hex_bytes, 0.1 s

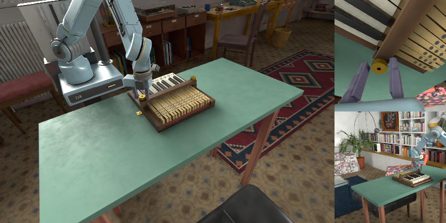R -114 389 581, -1 100 1, 96 1 -27, 39. Base. Camera 479, -5 63 78, 100 8 0

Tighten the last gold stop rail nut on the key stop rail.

8317FB7F98077FE52B768800800800
